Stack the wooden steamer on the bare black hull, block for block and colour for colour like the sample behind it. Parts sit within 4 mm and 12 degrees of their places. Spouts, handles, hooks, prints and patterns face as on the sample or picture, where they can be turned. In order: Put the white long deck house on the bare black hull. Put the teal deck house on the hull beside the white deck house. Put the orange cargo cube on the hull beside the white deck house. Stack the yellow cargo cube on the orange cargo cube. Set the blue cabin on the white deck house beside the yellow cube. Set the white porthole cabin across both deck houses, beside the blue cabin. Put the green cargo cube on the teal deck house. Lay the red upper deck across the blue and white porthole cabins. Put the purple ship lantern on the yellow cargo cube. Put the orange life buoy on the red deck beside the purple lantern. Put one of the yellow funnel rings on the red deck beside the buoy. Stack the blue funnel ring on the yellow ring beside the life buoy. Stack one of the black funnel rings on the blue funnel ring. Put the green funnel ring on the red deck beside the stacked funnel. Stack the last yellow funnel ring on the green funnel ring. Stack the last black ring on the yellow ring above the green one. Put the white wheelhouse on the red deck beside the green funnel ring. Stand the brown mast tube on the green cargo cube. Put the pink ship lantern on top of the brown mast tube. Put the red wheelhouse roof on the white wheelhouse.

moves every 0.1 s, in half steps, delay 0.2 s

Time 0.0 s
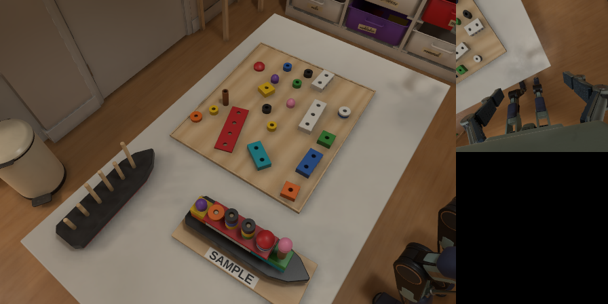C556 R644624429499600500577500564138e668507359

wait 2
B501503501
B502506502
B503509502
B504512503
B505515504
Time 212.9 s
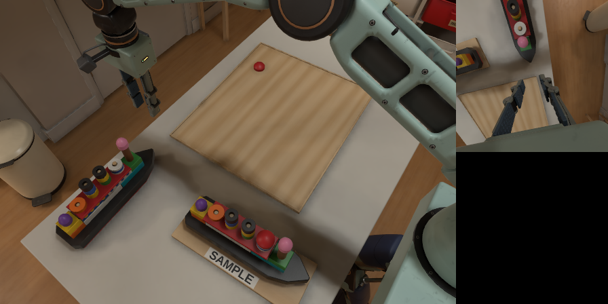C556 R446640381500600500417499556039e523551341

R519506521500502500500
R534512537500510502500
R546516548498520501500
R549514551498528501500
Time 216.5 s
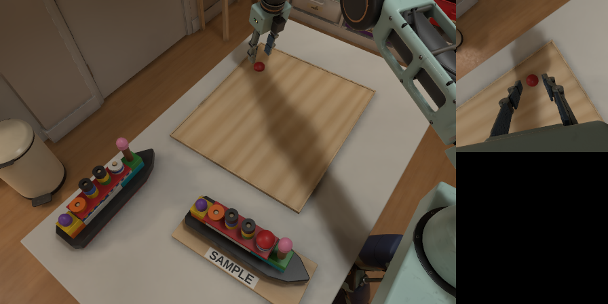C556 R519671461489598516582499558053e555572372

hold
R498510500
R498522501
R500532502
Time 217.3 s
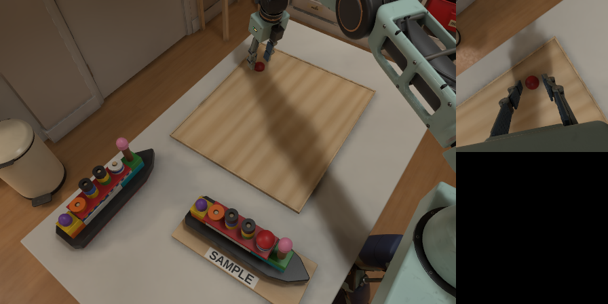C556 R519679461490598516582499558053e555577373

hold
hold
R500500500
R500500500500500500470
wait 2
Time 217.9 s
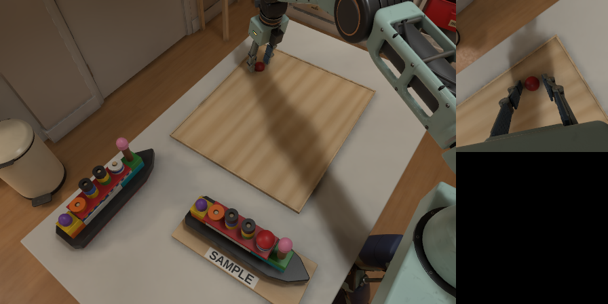C556 R519680461489598517582499558052e555578373

hold
hold
hold
R500498500
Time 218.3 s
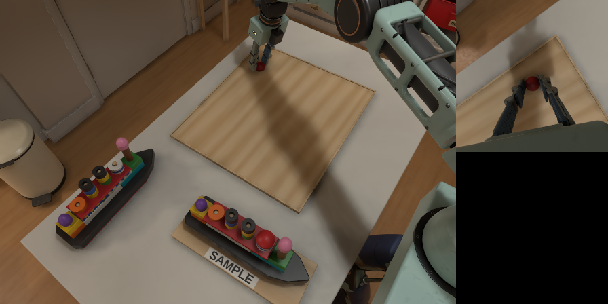C556 R519680461489598517582499558035e555578373

R500486500
R499472498
R487456485500498500500
R473450469500494500500
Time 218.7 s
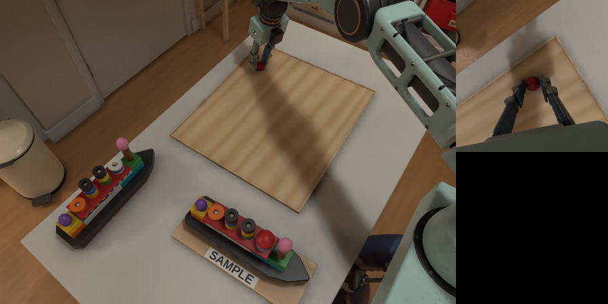C556 R519678461489598517582499558035e555575373

R453452447500484500500
R441462432498474500500
R437468429498466500500
R440472434498464500500
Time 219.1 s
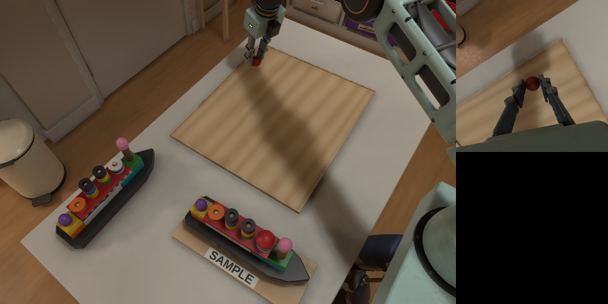C556 R511668452488598516576499565035e551560367

R446476437498464500500
R444476437498462501500
R444476437500462500500
R444476437500464500500
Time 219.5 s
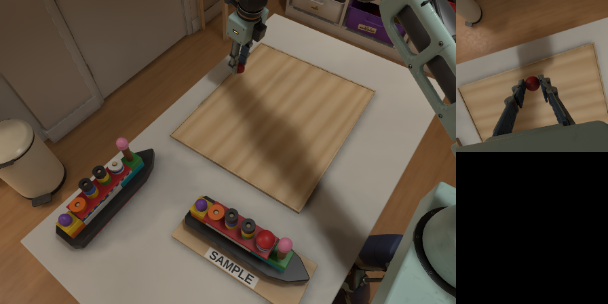C556 R497661435483598511553499585035e549551362

R444476435498464500500
R446476437498462500500
R444476437498462500500
R444474437500462502500
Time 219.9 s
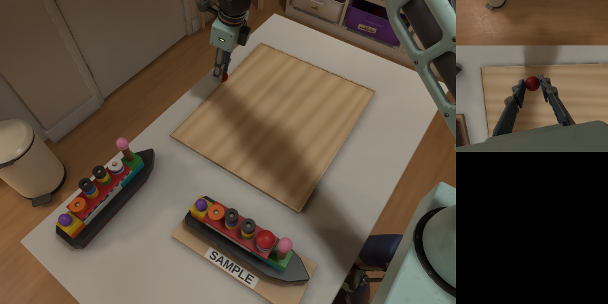C556 R486657423482598507530499595035e546545357

R442476434500462502500
R444476435498464500500
R442476434498462500500
R444476437500462500500
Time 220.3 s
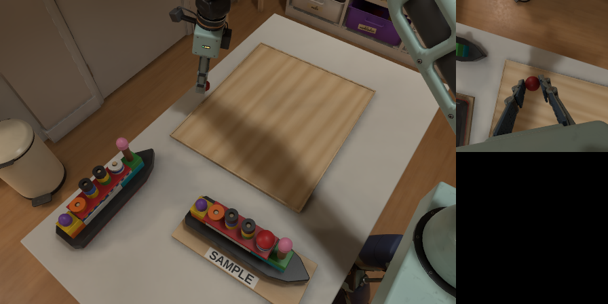C556 R472651407480598500498499600035e543542353

R444476435500462500500
R444476437500464500500
R444476437498464501500
R446476437498464501500
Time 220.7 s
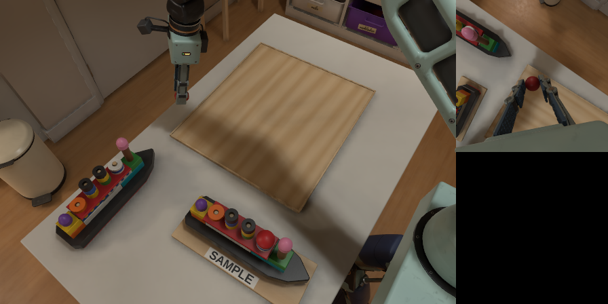C556 R461646394481598496473499596035e539542349

R444476437500462500500
R446476437500462500500
R447478440500466500500
R450484442500468500500
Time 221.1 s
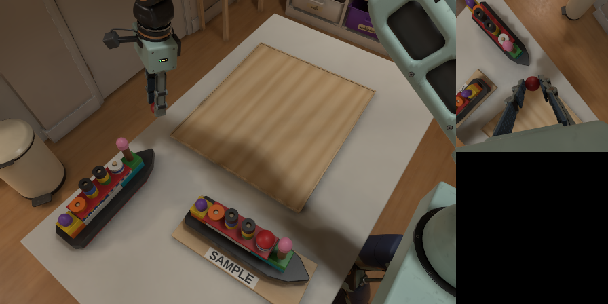C556 R449640380483598490447499585035e532544346

R446490437500466502500
R444498437500468500500
R444508437500474500500
R449516440500480500500
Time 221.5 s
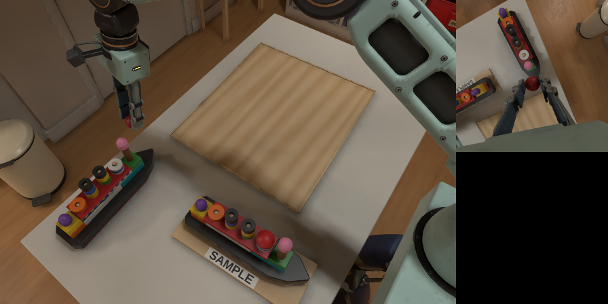C556 R436637365487598486425499566035e524549341

R462524455500488502500
R474532471500494502500
R487534486
R495532495
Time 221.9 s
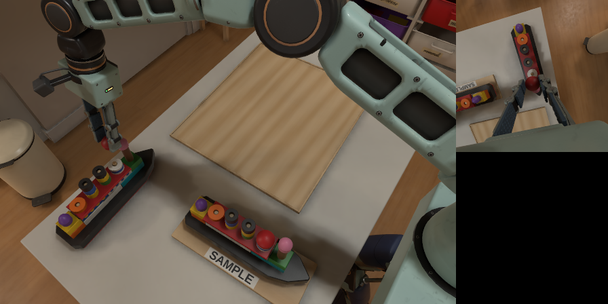C556 R427641355488598484418499558035e517557337

R498518500
R500506500
hold
hold
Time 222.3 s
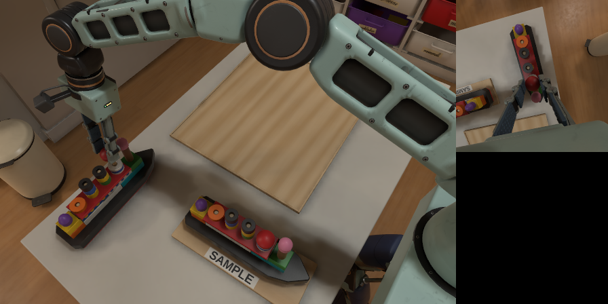C556 R426647354488598484418499557035e516559337

R502510500
R502522500
R502530500502500500500
R502532499
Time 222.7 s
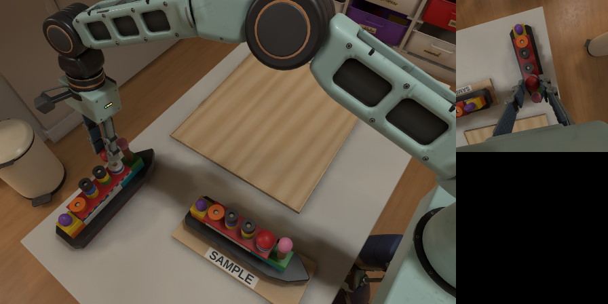C556 R427649354488598484418499558035e516559337

R503526497
R500518500
R500514500
R498512500
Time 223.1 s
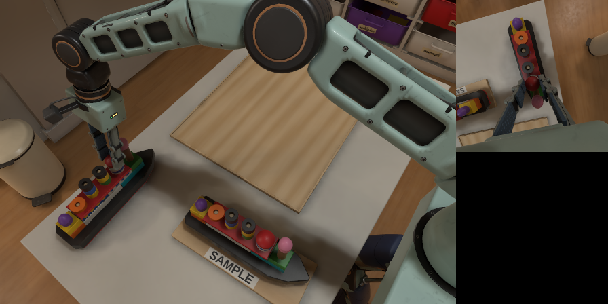C556 R427655353488598485418499558035e515561338

R500510500
hold
R500502500
hold
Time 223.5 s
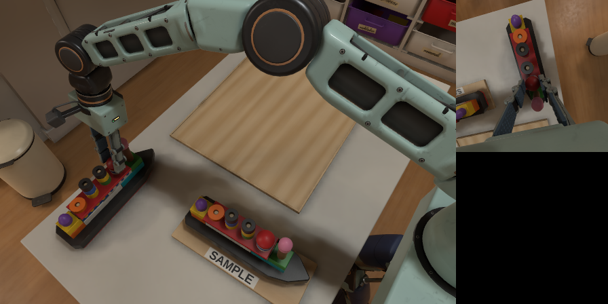C556 R427656353487598485418498558035e515561338

R500502500500498498540
R500502500500498500540
R500502500500500500540
R500498500500502500538
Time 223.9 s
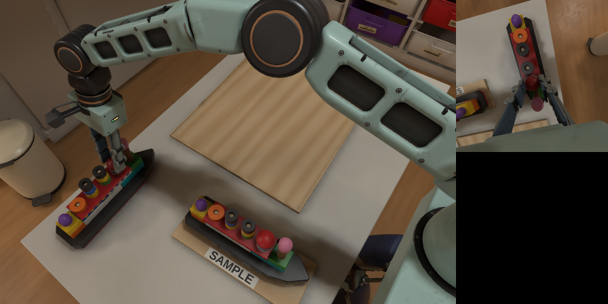C556 R427657353488598485418499557048e515562338

hold
R500500500
hold
hold
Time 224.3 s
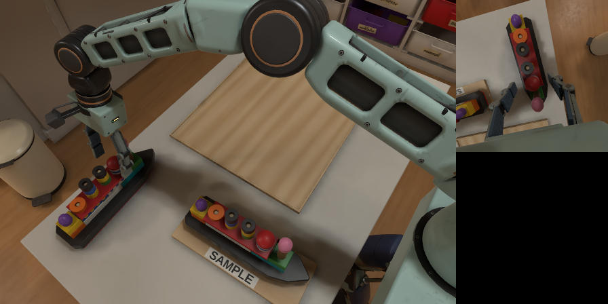C556 R427656353488598485418499557080e515562337

R500498500
R500486500
R500470500
R500448500
R500428500
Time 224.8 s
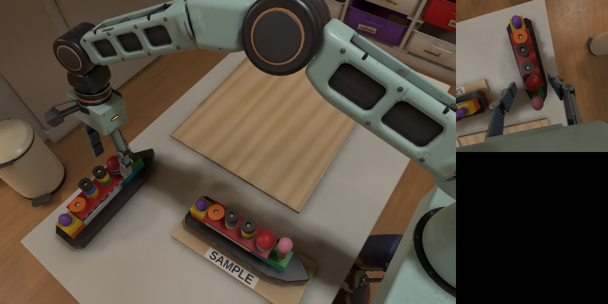C556 R427653353488598485418499557080e515560337

R504418499
R516422494
R541430483
R564440473
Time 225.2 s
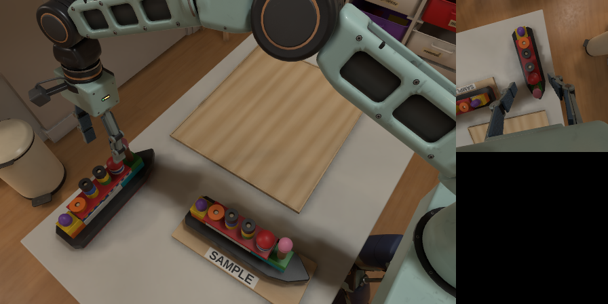C556 R429635352488598485418498557080e519551336

R573456471
R571470472
R553482478
R534488486
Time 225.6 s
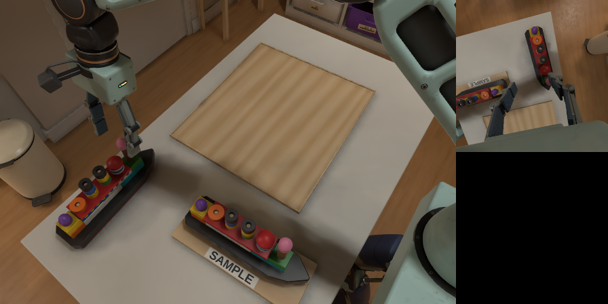C556 R443627347487598486418498558080e532532334

R516494494
hold
hold
hold
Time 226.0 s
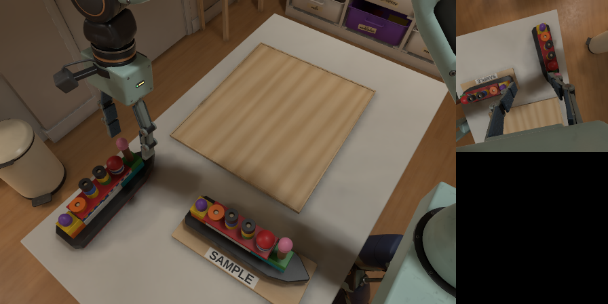C556 R448625345488598485418498558080e536528333

hold
hold
hold
hold
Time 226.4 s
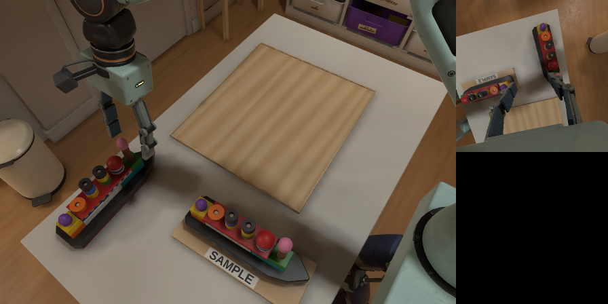C556 R448625345488598485418499557080e536528333

hold
hold
hold
hold
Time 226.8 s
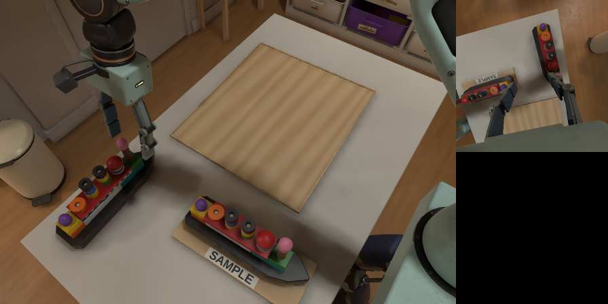C556 R448625345488598485418499557080e536528333

done
